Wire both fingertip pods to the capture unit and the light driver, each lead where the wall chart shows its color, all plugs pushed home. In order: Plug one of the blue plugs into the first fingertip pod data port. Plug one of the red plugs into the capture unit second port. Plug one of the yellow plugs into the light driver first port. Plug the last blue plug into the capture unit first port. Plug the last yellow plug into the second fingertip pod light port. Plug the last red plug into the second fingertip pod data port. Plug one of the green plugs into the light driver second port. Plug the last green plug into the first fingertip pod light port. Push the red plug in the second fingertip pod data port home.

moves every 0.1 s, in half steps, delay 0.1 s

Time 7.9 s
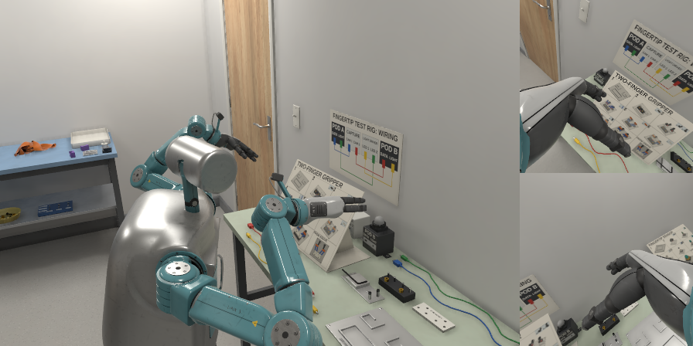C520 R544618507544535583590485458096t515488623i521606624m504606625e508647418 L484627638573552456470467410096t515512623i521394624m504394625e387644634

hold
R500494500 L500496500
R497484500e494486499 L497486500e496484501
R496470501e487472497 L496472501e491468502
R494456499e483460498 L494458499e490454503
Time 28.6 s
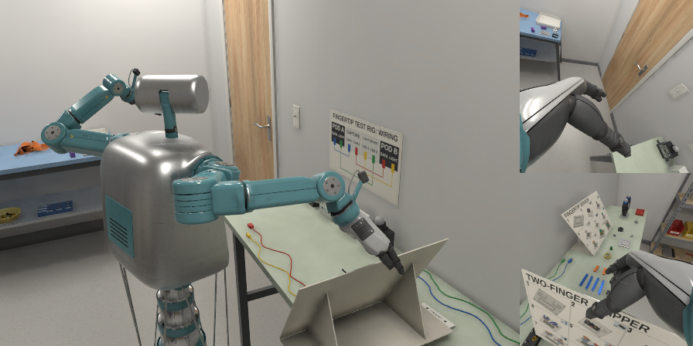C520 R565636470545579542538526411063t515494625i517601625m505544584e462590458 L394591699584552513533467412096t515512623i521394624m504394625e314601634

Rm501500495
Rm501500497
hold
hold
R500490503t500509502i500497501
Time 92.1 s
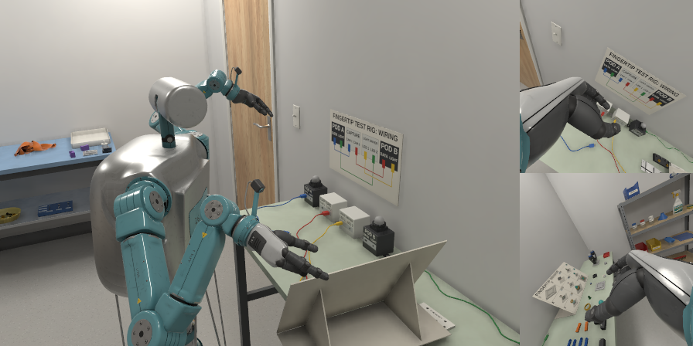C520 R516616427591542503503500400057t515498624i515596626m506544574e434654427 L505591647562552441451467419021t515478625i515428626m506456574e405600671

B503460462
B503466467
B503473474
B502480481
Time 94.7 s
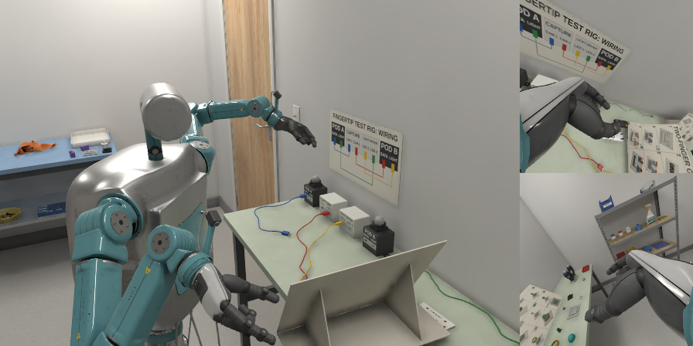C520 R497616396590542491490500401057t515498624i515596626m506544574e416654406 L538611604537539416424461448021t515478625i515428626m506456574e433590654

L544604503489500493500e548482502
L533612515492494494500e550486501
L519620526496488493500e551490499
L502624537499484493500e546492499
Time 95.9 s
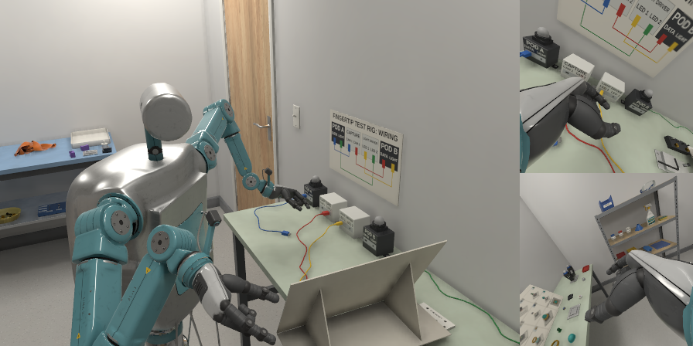C520 R497616396590542491490500401057t515498624i515596626m506544574e416654406 L528680631563544436437480425021t515478625i515428626m506456574e459591654

L427538553527490501500e516512500
L435526543523492502500e513512500
L446518535518494500500
L458512527514496501500
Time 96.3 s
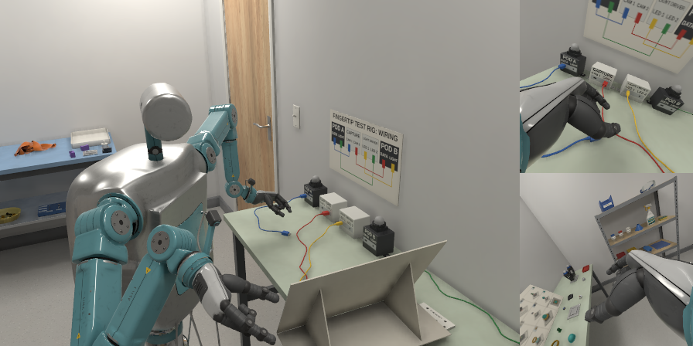C520 R497615396590542491490500401057t515498624i515596626m506544574e416654406 L513688642566555450443495418021t515478625i515428626m506456574e462593654

L471508519511498501500
L483504511
L493502504503500500500
hold
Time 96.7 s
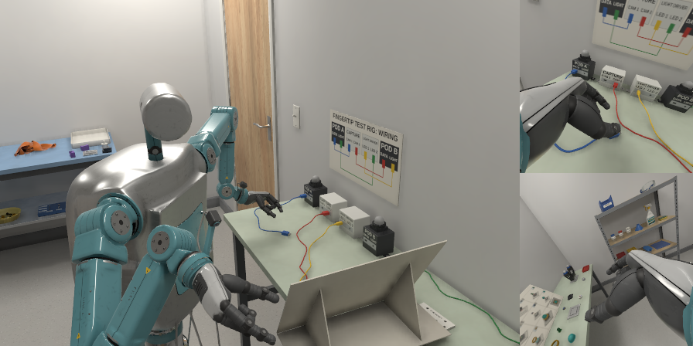C520 R497616396590542491490500401057t515498624i515596626m506544574e416654406 L507689646567559454444500417021t515478625i515428626m506456574e462594654

hold
hold
L502508499
L502520499
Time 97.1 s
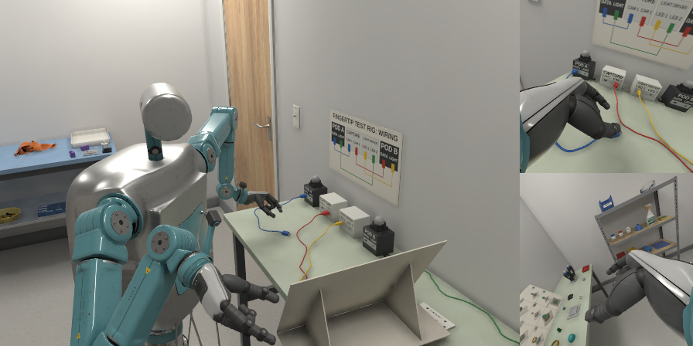C520 R497615396590542491490500401057t515498624i515596626m506544574e416654406 L507690646567559455444500417021t515478625i515428626m506456574e462595654

L500534500
L500540500498500501500
L500538500
L500530500
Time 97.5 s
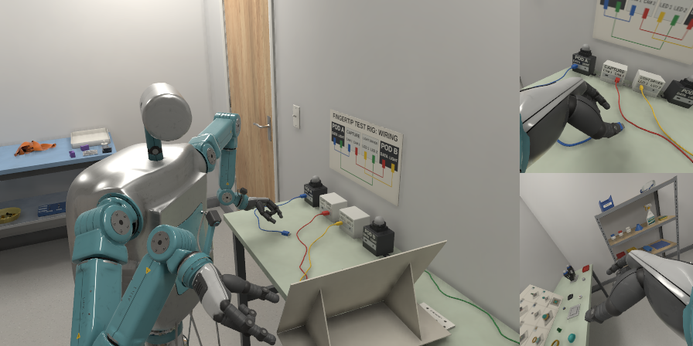C520 R497616396590542491490500401057t515498624i515596626m506544574e416654406 L507697646567559454443499418021t515478625i515428626m506456574e465602654

L500518500
hold
hold
L500500500
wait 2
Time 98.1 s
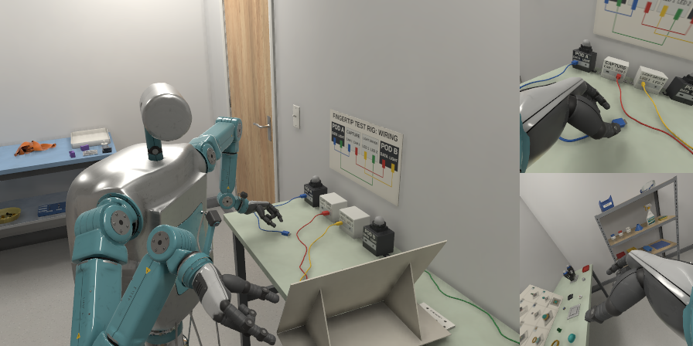C520 R497615396590542491490500401057t515498624i515596626m506544574e416654406 L507700646567559454444499417021t515478625i515428626m506456574e465605654

L507510496500498500500
L516522492t500496500i500503500
L523534487500498500500t500495499i500504499
L526538484500496500500t501489498i501510498m500500498
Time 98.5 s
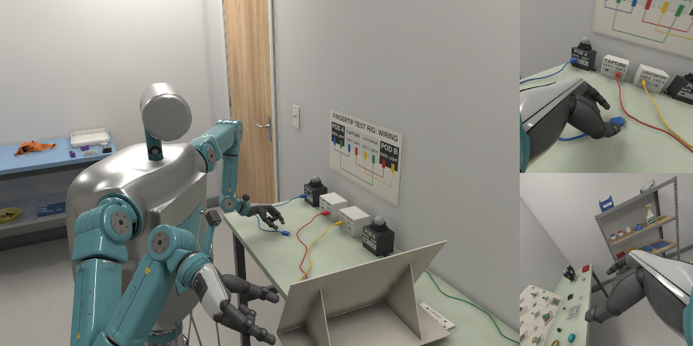C520 R497616396590542491490500401057t515498624i515596626m506544574e416654406 L510704644567559455445499417018t515476624i515430625m506456574e466609654

L524532485t500498500i500502500m500500501
L518522490t500494499i500506499m500500499
L509512495t499504501i499497501m500500501
L505506496t500503501
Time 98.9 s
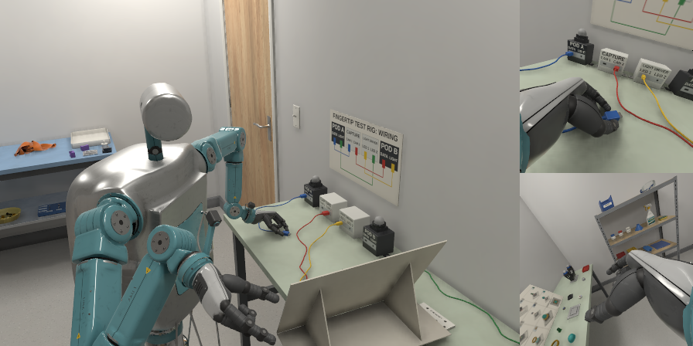C520 R497616396590542491490500401057t515498624i515596626m506544574e416654406 L514709642568559456446499416009t515470624i516435625m506457573e468615653

hold
Lt500504500
Lt499498500i500502500
Lt499495500i500504500
Lt499495500
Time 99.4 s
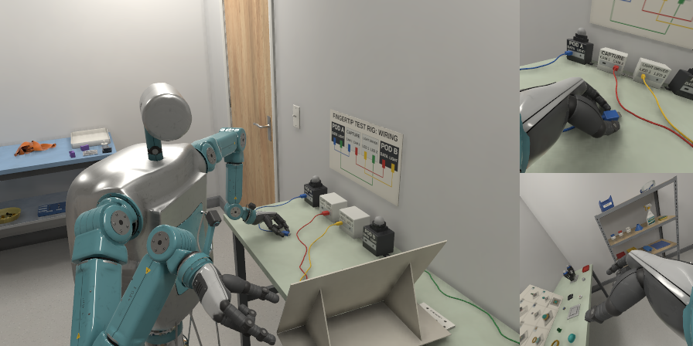C520 R497616396590542491490500401057t515498624i515596626m506544574e416654406 L515709642568559456446500416012t516472624i515434625m506456574e468615653

Lt499496500i500504500
Lt500489497i501511497m500500499
Lt501481494i503518494m500500497
Lt500485495i502514495
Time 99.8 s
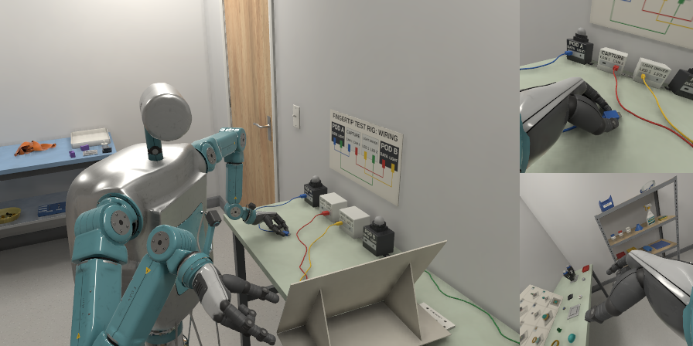C520 R497616396590542491490500401057t515498624i515596626m506544574e416654406 L514710642568559456446499416005t516468624i516439625m506456573e468615653

Lt500493498i501507498m500500497
Lt499495499i500505499m500500497
Lm500500497
Lt499495499i500505499m500500497
L500500500t500494498m500500497
